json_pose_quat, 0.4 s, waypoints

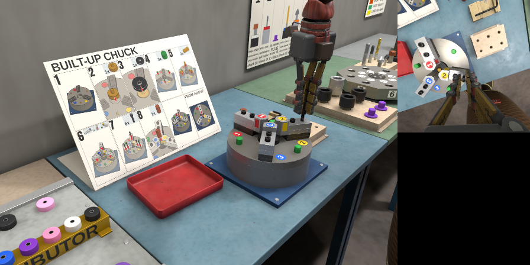R 436 146 168, 0 0 -100, -10 -100 0, 11. Camera -93 780 507, 75 -47 -47, -53 -85 1
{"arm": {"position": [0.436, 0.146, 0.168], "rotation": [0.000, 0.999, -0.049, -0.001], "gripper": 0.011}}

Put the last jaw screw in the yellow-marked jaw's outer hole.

{"arm": {"position": [0.435, 0.147, 0.158], "rotation": [0.000, 0.999, -0.049, 0.000], "gripper": 0.000}}
